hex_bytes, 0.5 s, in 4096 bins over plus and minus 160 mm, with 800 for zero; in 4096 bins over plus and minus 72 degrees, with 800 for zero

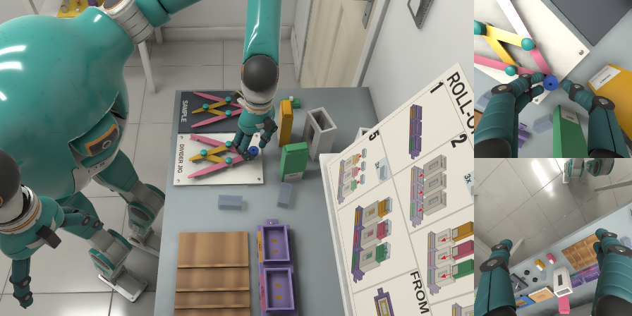R -283 613 244, 0 100 0, 49 0 87, 126, tips 0 -75 146, 12 74 147, -12 74 147. L 39 779 585, -1 100 -1, 79 2 61, 27, tips 0 23 146, 12 -22 147, -12 -22 147. Base. Camera 823, 0 81 58, 100 1 0

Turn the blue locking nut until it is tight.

80080080080080080000080080080080080080080080080080F7FA80B8077FE580C87800800800800800800800800800800800800
